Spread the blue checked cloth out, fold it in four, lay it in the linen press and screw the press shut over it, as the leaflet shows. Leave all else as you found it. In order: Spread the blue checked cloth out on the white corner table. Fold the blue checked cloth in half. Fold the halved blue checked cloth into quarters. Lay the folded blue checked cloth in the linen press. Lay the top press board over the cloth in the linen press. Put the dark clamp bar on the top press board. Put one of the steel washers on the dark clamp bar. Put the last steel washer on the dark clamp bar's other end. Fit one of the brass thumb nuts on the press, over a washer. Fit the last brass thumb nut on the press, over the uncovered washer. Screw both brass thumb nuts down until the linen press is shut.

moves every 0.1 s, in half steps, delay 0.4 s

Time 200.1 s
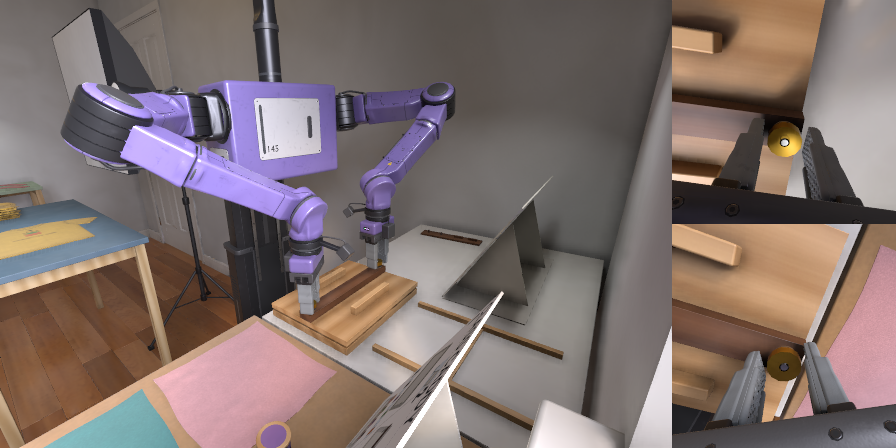C518 R483598404500600500500500400038e420499370 L526598455501600500552500586038e575492501

hold
R500500502500544500462e496504499 L500500500500544500462e504504507
R500500502500588500500 L500500500500588500500
R500500500500616500500e498502500 L500500500500618500500e503502505
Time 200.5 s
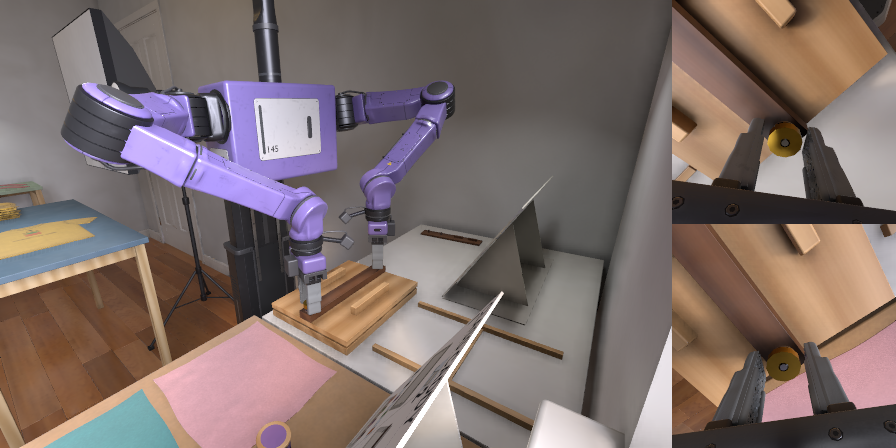C518 R483598404500600500543500410038e421499370 L526598455501600500509500600038e574492500

R500500500500620500500 L500500500500624500500
R500500500500622500500e498500500 L500500500500624500500e501500502
R500500500500622500500 L500500500500624500500
R500500502500622500500e502502500 L500500500500622500500e501500502
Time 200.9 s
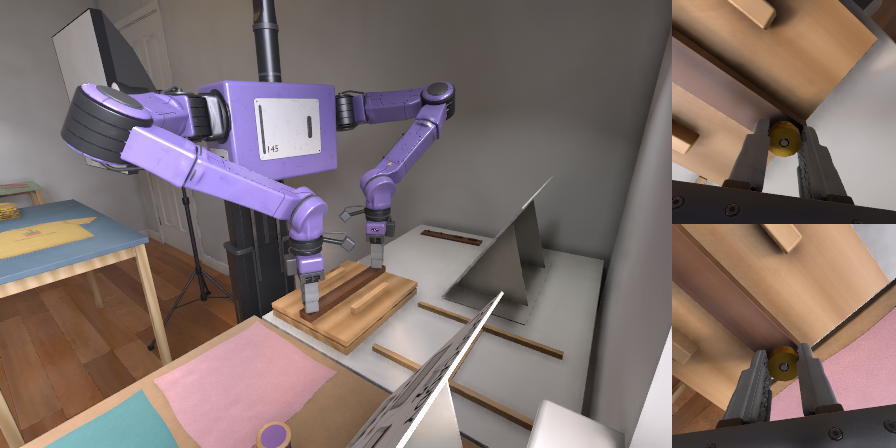C518 R483598404500600500510500400027e420499370 L526598455501600500542500591029e575492501

R500500502500622500500 L500500500500622500500e501500502
R500500502500622500500 L500500500500622500500e500506502
R500500502500620500500 L500500500500624500500
R500500502500620500500 L500500500500624500500e500500500
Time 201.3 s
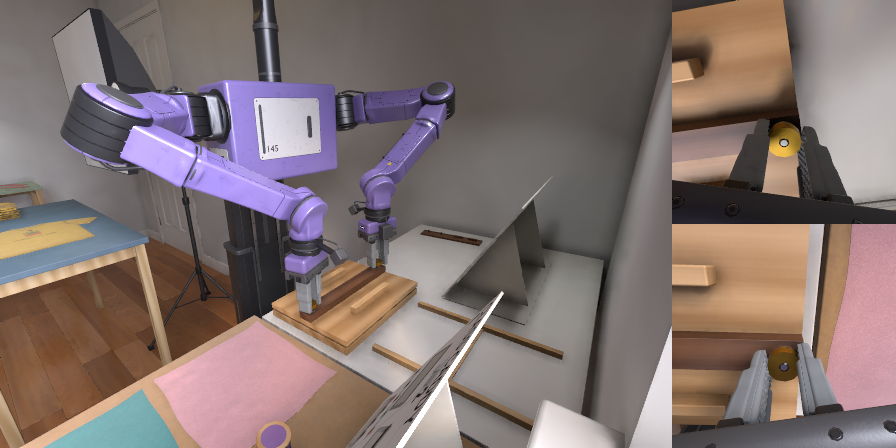C518 R483598404500600500437500422027e421499370 L526598455501600500595500533029e575492501

R500500502500622500500e504498501 L500500500500624500500
R501500502500622500500 L500500500500622500500
R501500502500622500500e502500500 L500500500500622500500e499498498
R501500502500622500500 L500500500500622500500e501500502
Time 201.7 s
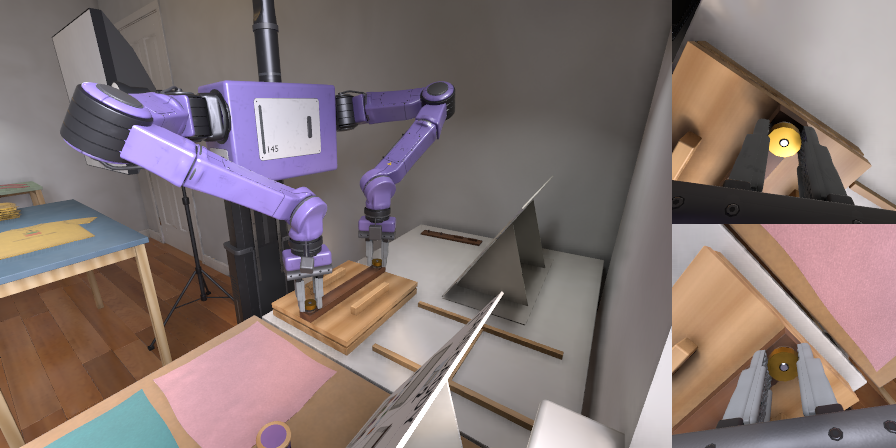C518 R483598404500600500401500490027e421499370 L526598455500600499590500456029e575492501

R501500502500622500500 L500500500500624500500
R502500500500620500500e504498501 L500500500500624500500e500502500
R502500500500620500500 L500500498500624500500
R502500500500622500500e502500500 L500500498500622500500e500504500
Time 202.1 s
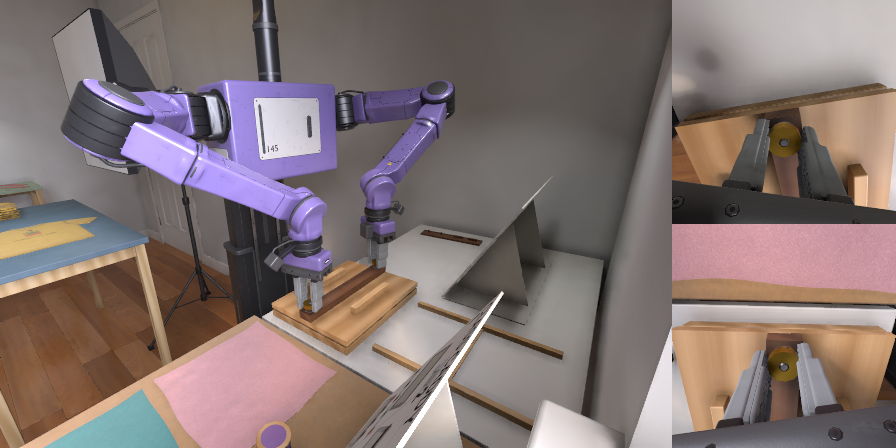C518 R483598404500600500423500563027e421498370 L526598455500600499531500405029e575492501

R502500500500622500500 L500500498500622500500
R502500500500622500500e502500500 L500500498500624500500e499502498
R502500500500620500500 L500500498500624500500
R502500500500622500500e502500499 L500500498500624500500e499502498
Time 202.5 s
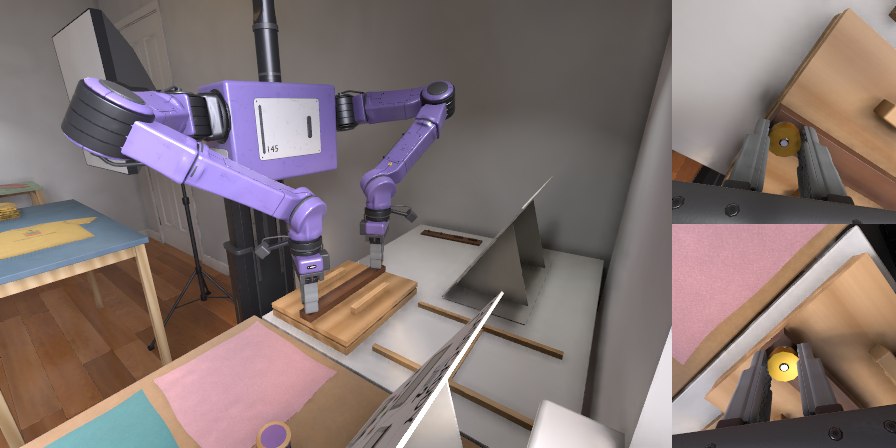C518 R483598404500600500490500599027e421498370 L526598455499600500454500411029e575492501

R502500500500622500500 L500500498500622500500
R502500500500622500500e504500499 L500500498500622500500e500504500
R502500500500620500500 L500500498500624500500
R502500500500620500500e502502500 L500500498498624500500
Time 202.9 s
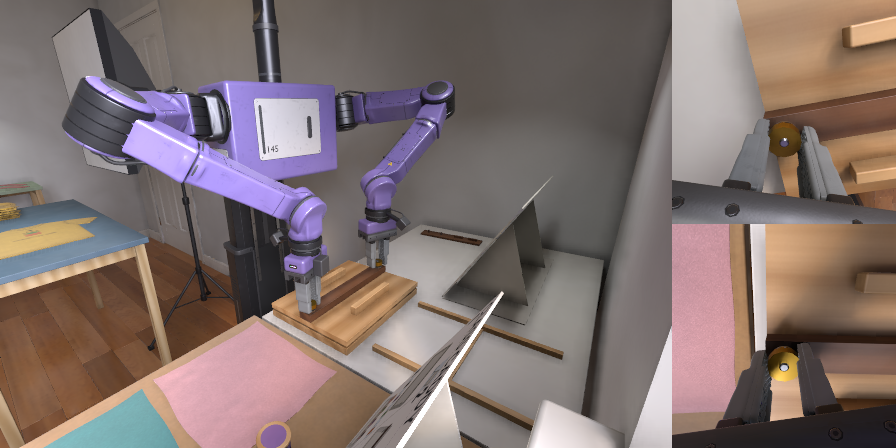C518 R483598405500600500563500578027e422497370 L526598455500600500404500471029e574492500

R500500500500614500500 L500500498498616500500
R500500500500578500500 L500500498500578500500
R500500500500538500500 L500500498500538500500
hold
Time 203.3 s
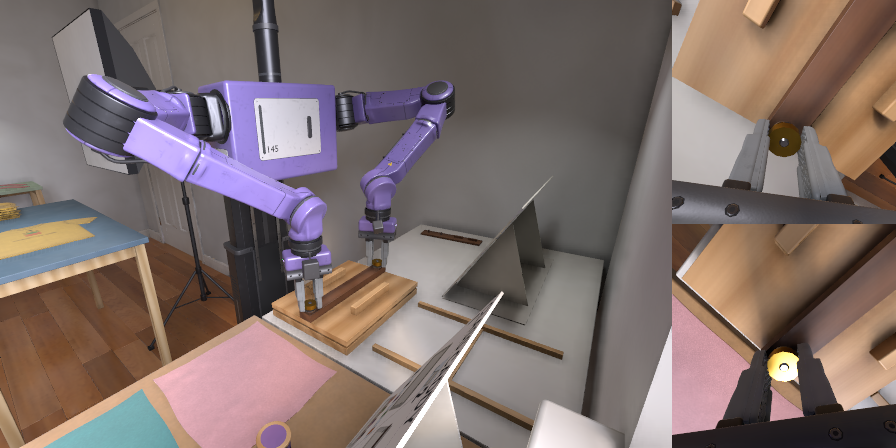C518 R483598405500600500599500510027e423497370 L526598455500600501412500548029e574492500

hold
hold
L500500500500500500500
hold
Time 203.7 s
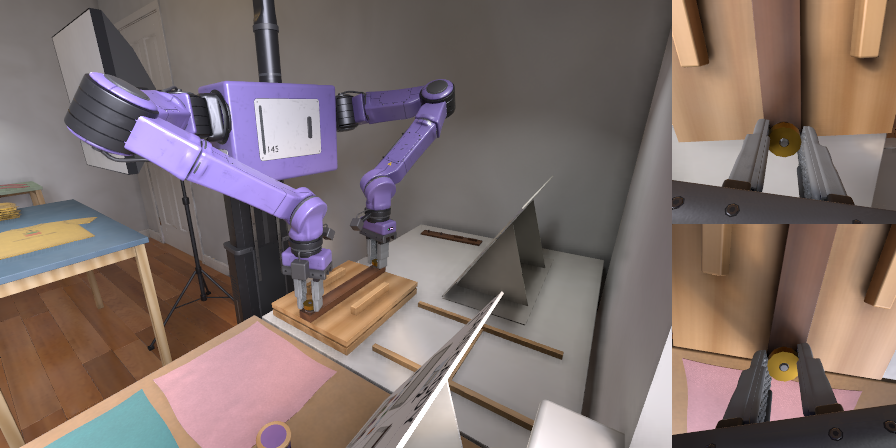C518 R483598405500600500594500466027e423496370 L526598455500600501442500582029e574491500

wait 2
R500500500500456500511 L500500500500454500510
R500500500500412500500e498502500 L500500498500410500509e500500500
R500500498500384500500 L499500498500380500500
R500500500500380500500e496506499 L498500500500378500500e501504502
R500500500500378500500 L500500502500378500500
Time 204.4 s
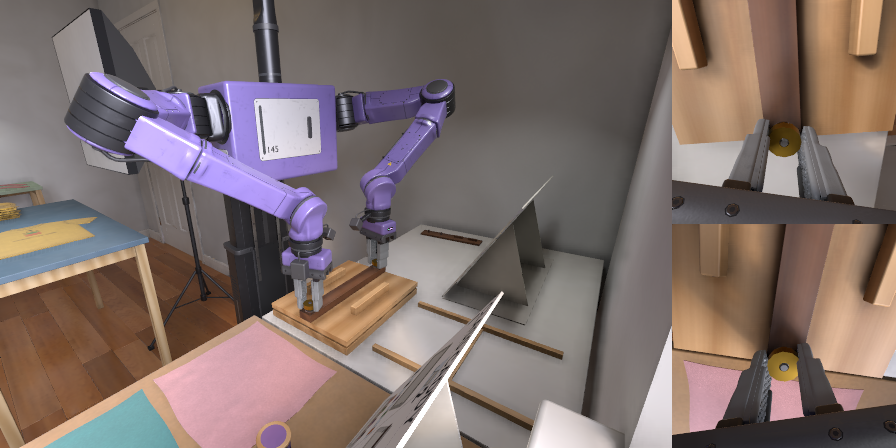C518 R483598405500600500596500473038e423496370 L526598455500600500437500578036e574491499

R500500500500378500500e499506498 L500500502500378500500e501506504
R500500500500378500500 L500500500500376500500
R500500500500378500500e496504501 L500500500500376500500e501500502
R500500500500378500500e498506500 L500498500500378500500
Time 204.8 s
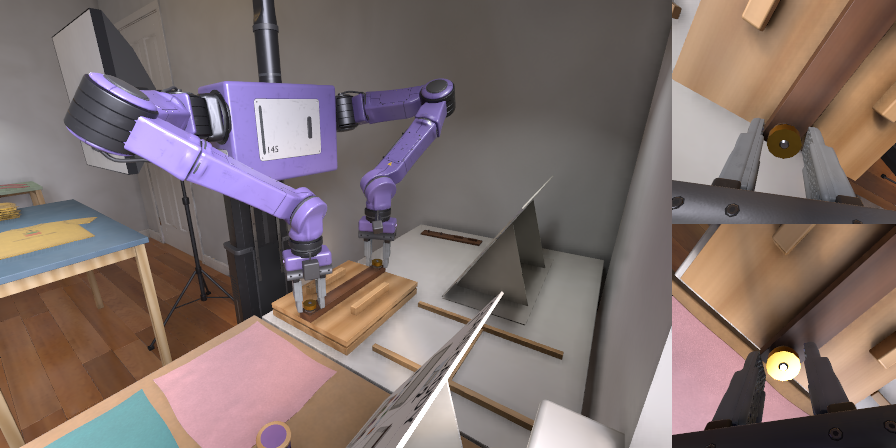C518 R483598405500600500588500547038e422497370 L526598455500600501401500511038e574491499

R500500500500378500500 L500500500500378500500e501500502
R500500500500380500500 L500500500500378500500e498504500
R500500500500380500500 L500500500500376498500
R500500500498378500500e499506498 L500500500500376500500e500500500
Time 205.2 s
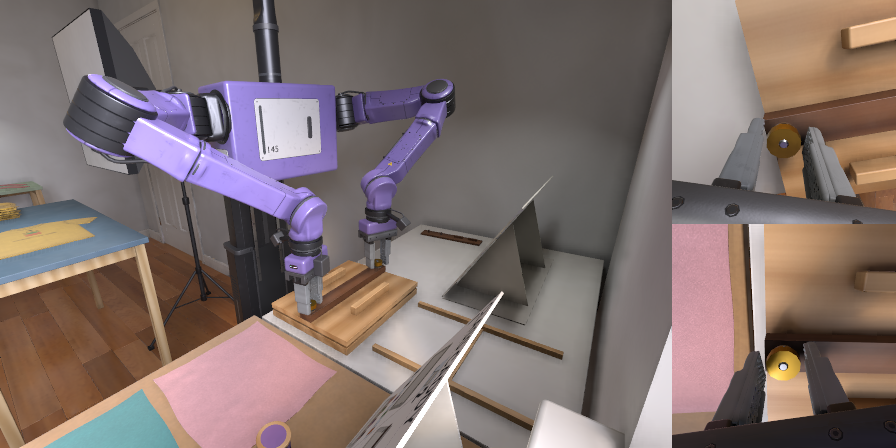C518 R483598405500600500529500596038e422497370 L526598455499600500423500437038e574491500

R500498500498378500500 L500498500500378500500e501500502
R498500500500378500500 L500500500500378500500
R500500500500380500500e500502500 L500500500500378500500e500502500
R500500500500380500500 L500500500500376500500
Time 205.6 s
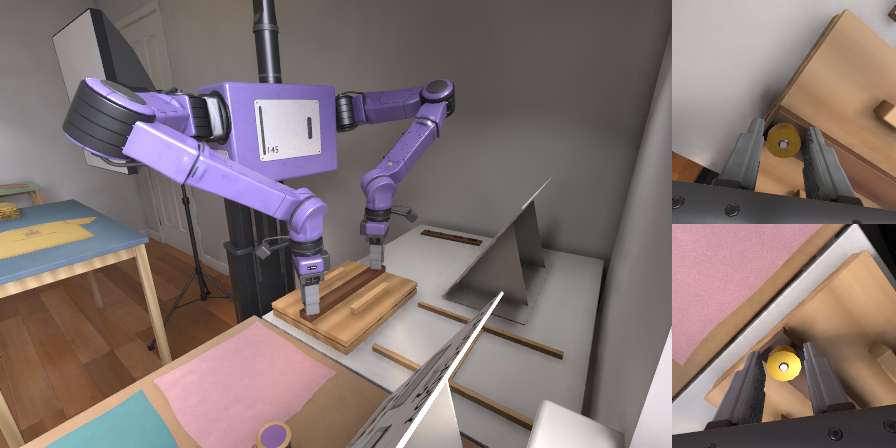C518 R483598404500600500453500588038e422498370 L526598455500600500491500400038e574491500

R500500500500378500500e498504500 L500500500500378500500e501504502
R500500500500378500500 L500500500500378500500
R500500500500378500500e496506499 L500500500500378500500e501506502
R500500500500380500500 L500500500500376500500
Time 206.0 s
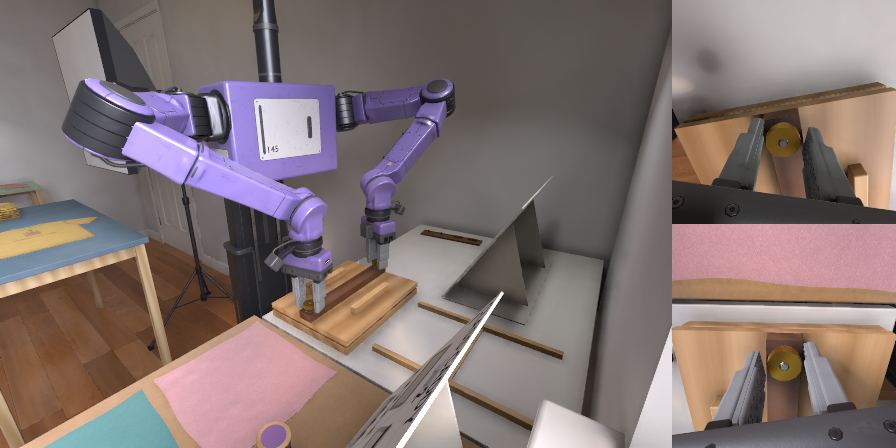C518 R483598404500600500404500529038e421498370 L526598455500600499565500424038e574491500

R500500500500380500500e496506499 L500500500500376500500e501504502
R500500500500378500500 L500500500500378500500
R500500500500378500500e496504499 L500500500500378500500e501504502
R500498500500378498500 L500500500500378500500
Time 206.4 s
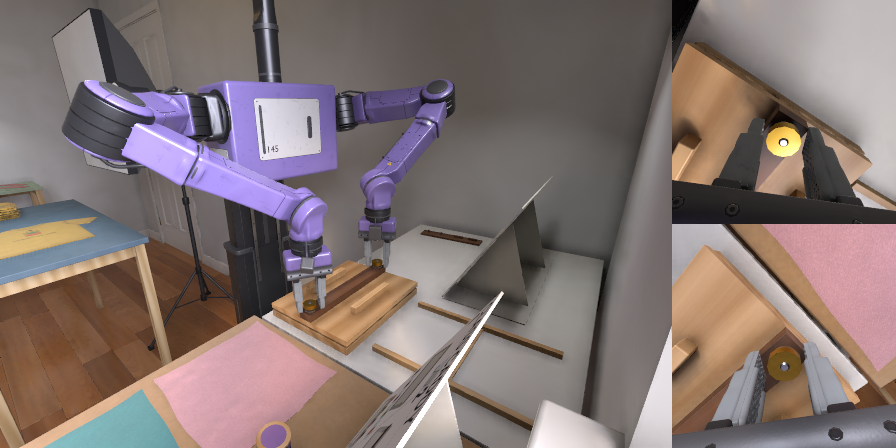C518 R483598405500600500412500453038e421499370 L526598455500600499600500493038e574491500

R500500500500380498500e494504499 L500500502500376500500e501504502
R500500500500380500500 L500500500500378500500
R500500502500386500500e496502499 L500500500500384500500
R500498500500422500500 L500500500500422500500
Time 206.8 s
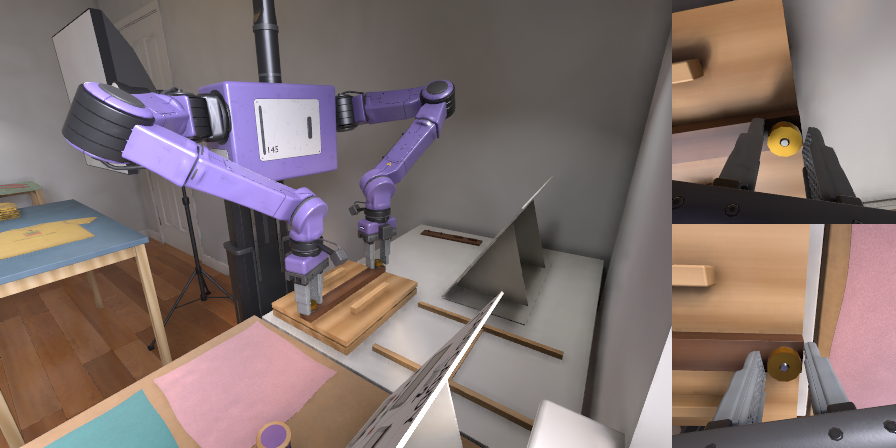C518 R483598404500600500471500404038e421499370 L526598455501600500575499566038e574492500

R500500500500462500500 L500500502500462500500
hold
hold
hold
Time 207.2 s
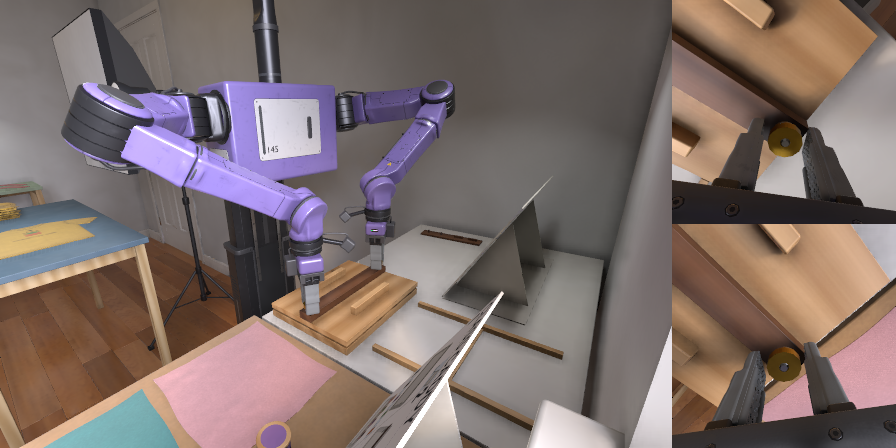C518 R483598405500600500539500408038e420500370 L526598455501600500514499599038e574491500

R500500500500546500462e498502500 L500500500500546500462e503504505
R500500500500588500500 L500500500500590502500
R500500500500616500500e500500500 L500500500500618502500e501504504
R500500500500620500500 L500500500500622500500
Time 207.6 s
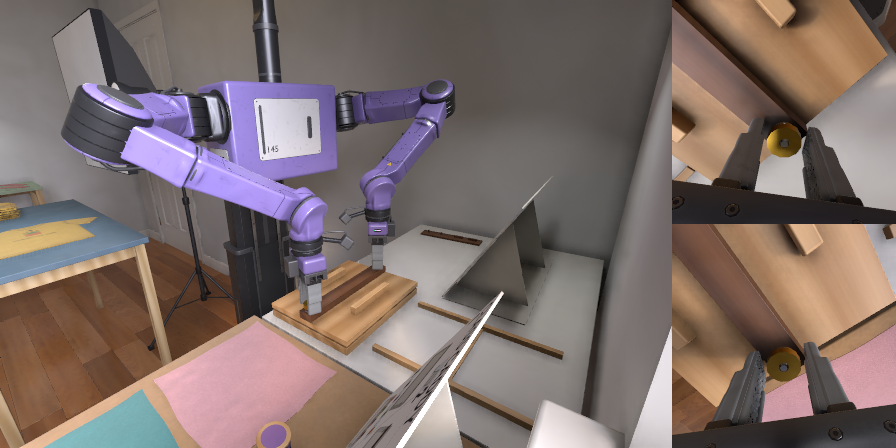C518 R483598404500600500543500410038e421500370 L526599455501600500510499600038e574491499

R500500500500622500500e501500502 L500500500498622500500e498502500
R500500500500622500500 L500500500500624500500
R500500502500622500500e500500500 L500500500500624500500e501502502
R500500502500622500500 L500500500500622500500
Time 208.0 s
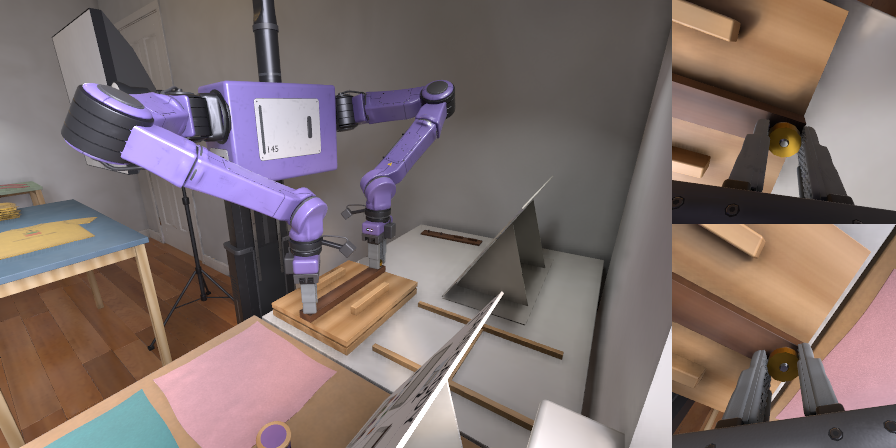C518 R483598404500600500481500402028e421499370 L526599455500600500568500573029e574492500

R500500502500622500500e500500500 L500500500500622500500e501500502
R500500502500622500500 L500500500500622500500
R500500502500622500500e500500500 L500500500500624500500e501500502
R500500502500622500500 L500500500500624500500
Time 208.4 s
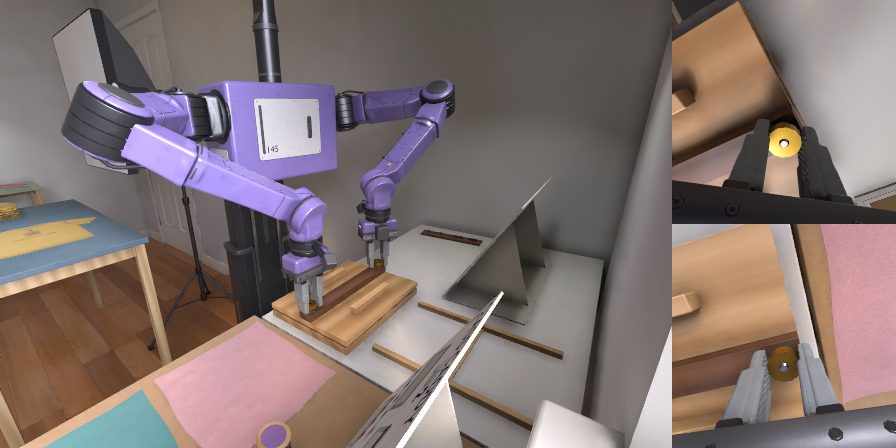C518 R483598404500600500417500444028e421499370 L526599455500600500600500503029e574491500

R501500502500622500500e500502500 L500500500500624500500e501502502
R501500502500620500500 L500500500500622500500
R501500502500620500500e500500500 L500500500500622500500e501500502
R500500500500622500500 L500500500500622500500
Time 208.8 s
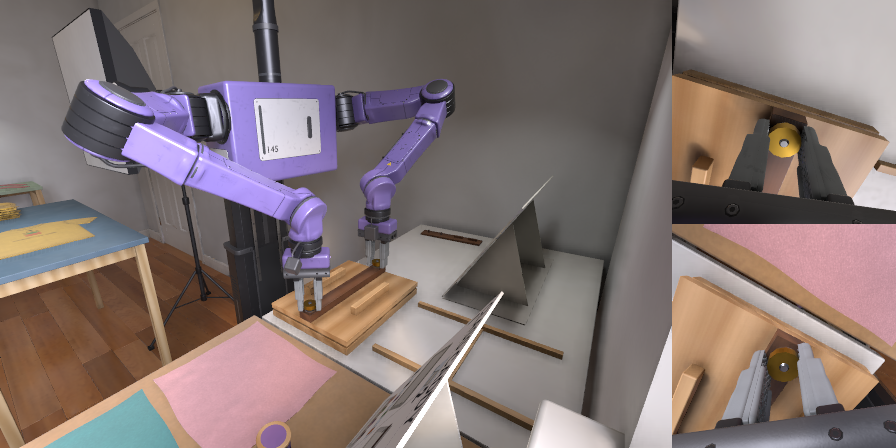C518 R483598404500600500402500520028e421498370 L526599455500600500572500431029e574491500

R500500500500622500500e500498500 L500500500500624500500e501502502
R500500500500622500500 L500500498500624500500
R500500500500622500500e500500500 L500500498500624500500e501504502
R500500500500622500500 L500500498500622500500
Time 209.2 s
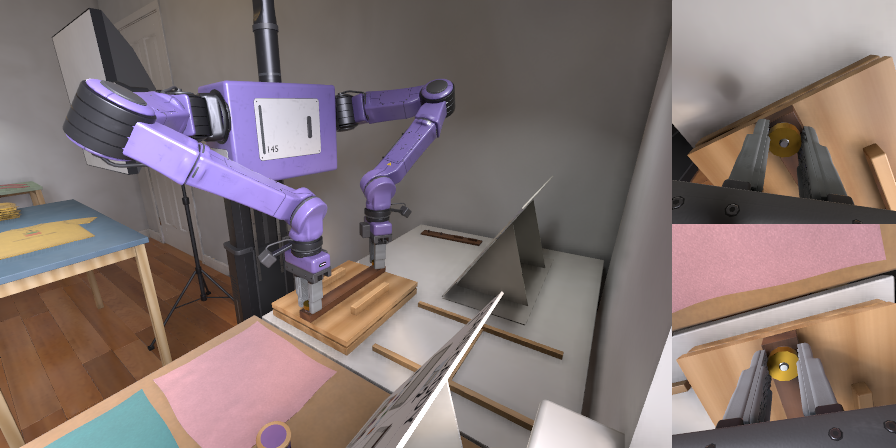C518 R483598404500600500444500583027e422498370 L526599455500600500501500400029e574491500

R500500500500622500500e500500500 L500500498500622500500e500502500
R500500500500618500500 L500500500500618500500
R500500500500478500500e500500500 L500500500500478500500e500500500
hold
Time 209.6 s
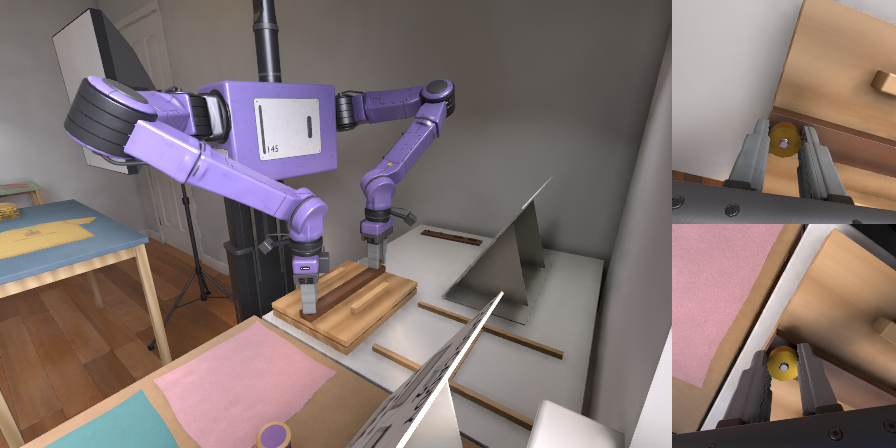C518 R483598404500600500519500598027e422498370 L526599455500600500429500429029e574491500

hold
hold
hold
R500500500500518500500 L500500500500536500500
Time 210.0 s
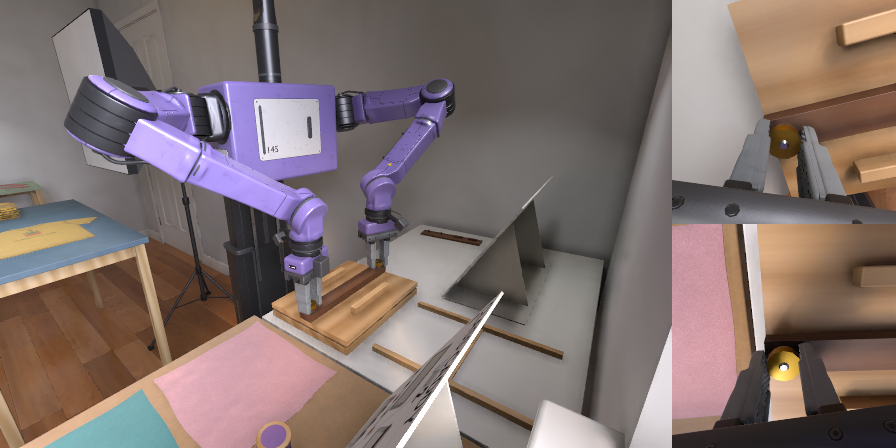C518 R483598404500600500533500595028e422497370 L526599455500600500420500440027e574491499

R500500500500538500500 L500500500500574500500e500500500
R500500500500552500500 L500500500500600500500
R498500500500556500500 L500500502500604500500e501502502
R500500500500554500500 L500500502500606500500
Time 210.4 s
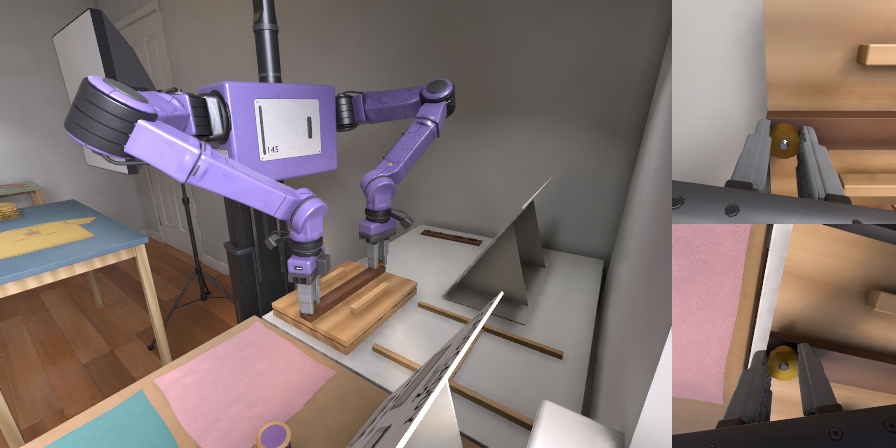C518 R483598404500600500530500595027e422497370 L526599455500600500419500441027e574491499

R500500500500550500500e498502500 L500500502500600500500e501502502
R500500500500534500500 L500500500500570500500
hold
hold
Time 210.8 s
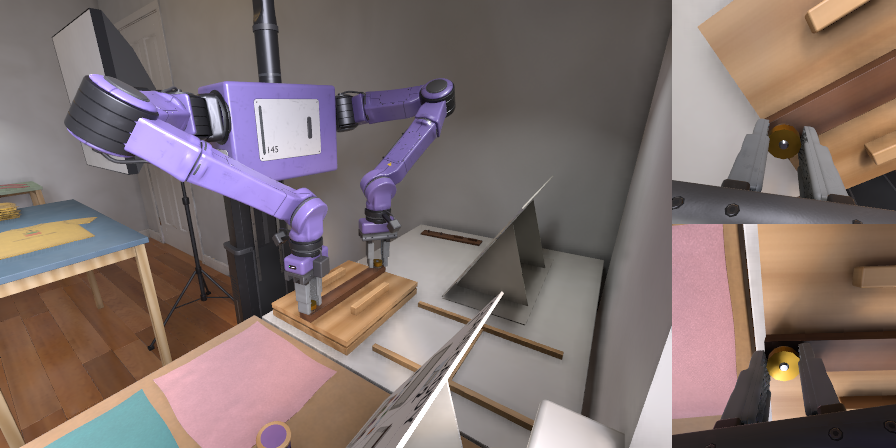C518 R483598404500600500559500581030e423497370 L526599455500600500400500500030e574491499

R500500500500502500500
hold
hold
R500500500500500500517 L500500500500500500519
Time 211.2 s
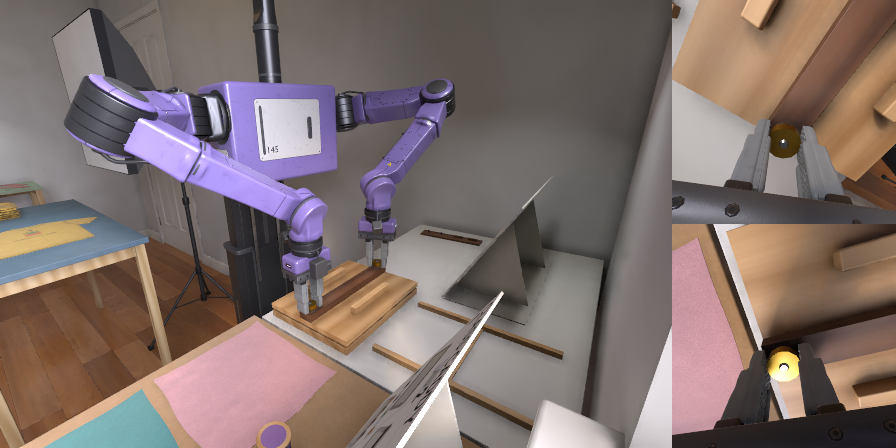C518 R483598405500600500570500571029e422497370 L526599455500600500405500531027e574491499

hold
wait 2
R500496500 L500496500
R500482500 L500482500
R498462500 L502464500
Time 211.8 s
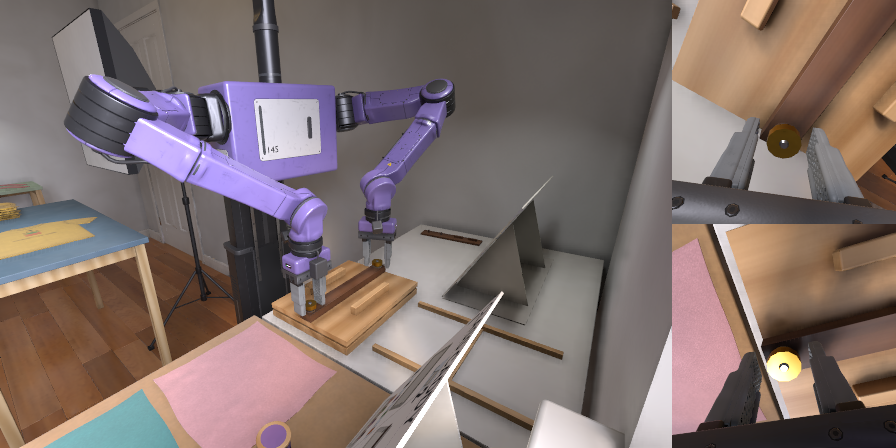C518 R483599404500600500570500571046e422497370 L526599455500600500405500531046e574491499

R494438492e469466499 L509440506
R485422484e454462502 L516422512
R477410474e436458504 L525410518
R472408469e428456508 L530408521
R474416469e432464509 L532414520
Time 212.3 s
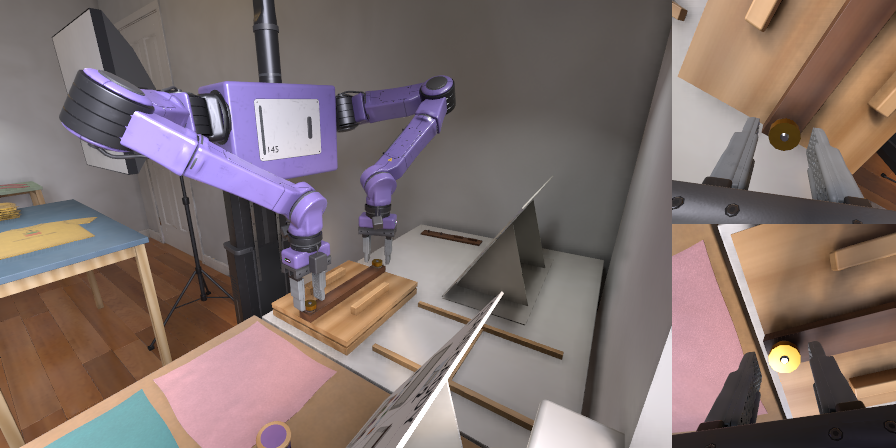C518 R483592404500600500570500571046e420493370 L527593455500600500405500531046e574486502

R477430474e444476510 L529428517
R484450480 L520450513
R489468485 L512470509
L507486504
